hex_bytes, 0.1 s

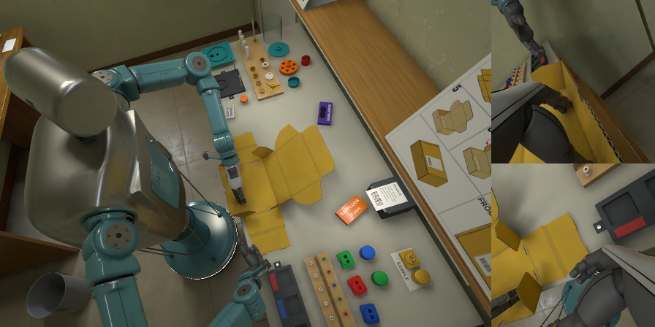R -111 883 149, -42 31 85, 41 90 -12, 74, tips 16 1 125, 21 90 125, 4 90 125. L -160 975 390, 0 100 0, -31 0 95, 96, tips 15 12 123, 21 -106 124, 4 -107 125. Base. Camera 993, -11 88 45, 99 13 0

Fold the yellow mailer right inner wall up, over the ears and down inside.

7678A57D17658E196053B8018528007FF7BF8008017E27F9879802803800800800000800800800800800800800800800800800800
